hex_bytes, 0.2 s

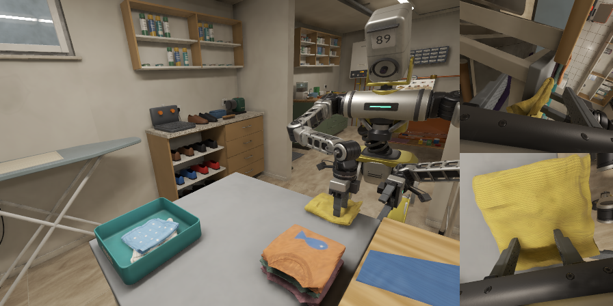R 347 436 626, 0 100 0, 71 0 70, 56. L 491 449 627, -75 34 -57, -23 -94 -25, 91. Base. Camera 460, -2 31 95, 100 7 0

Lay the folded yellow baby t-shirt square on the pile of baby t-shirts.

8008008008008008007E57EE8138647C47DD7FB186800800800
